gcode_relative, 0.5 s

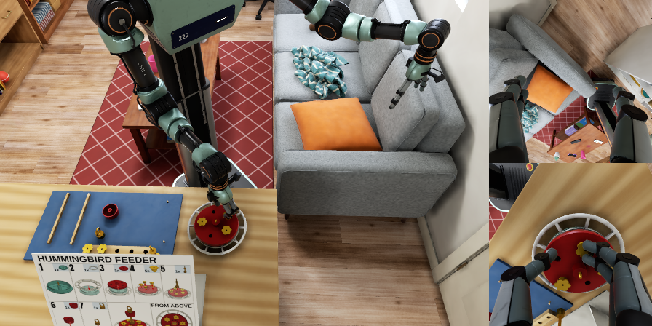R 463 -213 76, 2 0 -100, 99 12 2, 37, tips 0 -29 145, 12 26 146, -12 25 145. L 598 489 274, 0 0 -100, 0 -100 0, 126, tips 0 75 145, 12 -74 147, -12 -74 147. Base. Camera 981 -487 1111, -48 35 -80, 61 79 -3

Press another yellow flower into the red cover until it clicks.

T1 G91 G1 X0.1 Y0.2 Z-1.1 A0.0 B0.0 C0.0 S40.4
T1 M100 (thumb) 0.0 1.1 0.0
T1 M100 (index) 0.0 -0.7 0.2
T1 M100 (middle) 0.0 0.9 0.3
